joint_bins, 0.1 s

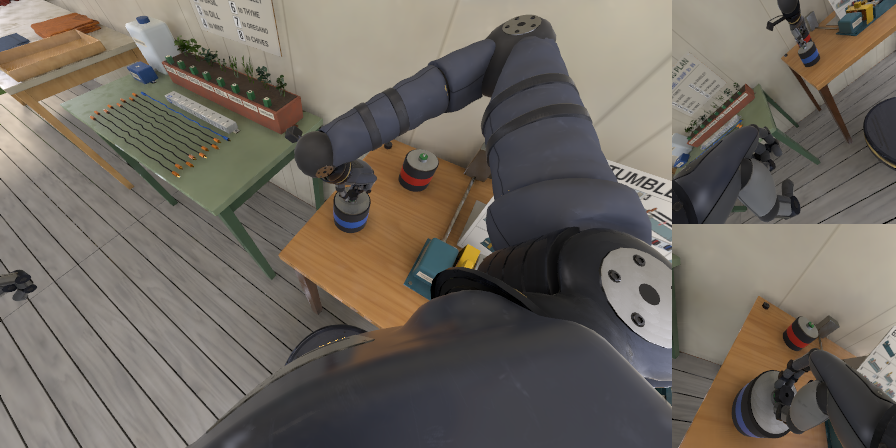R joints 101 38 -115 124 74 -105 159, 431 -222 958, 0 0 -100, 27 -96 1, 19, tips 11 29 123, 24 59 124, 6 67 125, -10 41 58, -21 39 53. L joints 75 98 -73 112 121 -67 -51, 390 401 1040, 0 0 -100, -50 86 0, 21, tips 17 -22 106, 17 -73 107, 6 -43 74, -10 -40 66, -22 -39 59. Torso joints 712. Base. Camera 112 -29 1408, 47 -22 -85, -43 -90 0

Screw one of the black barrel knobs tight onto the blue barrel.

128 128 128 128 128 128 128 15 124 120 130 129 132 129 128 134 130 128 127 129 128 128 128 128 128 128 128 128 128 128 57 128 128 128 128 128 128 128 128 128 128 128 128 128 128 128 128 128 128 128
